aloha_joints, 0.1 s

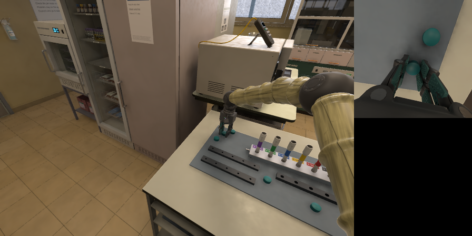R joints 109 13 31 60 -40 -59 55, 967 -179 28, 0 0 -100, 53 85 0, 29. Torso joints 655. Base. Camera 138 11 672, 82 11 -56, 13 -99 0
[1.894, 0.224, 0.542, 1.051, -0.702, -1.024, 0.958, 0.26, 0.655, 0.000, 0.000, 0.000]

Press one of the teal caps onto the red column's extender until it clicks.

[1.929, 0.231, 0.538, 1.073, -0.695, -1.036, 0.957, 0.17, 0.655, 0.000, 0.000, 0.000]
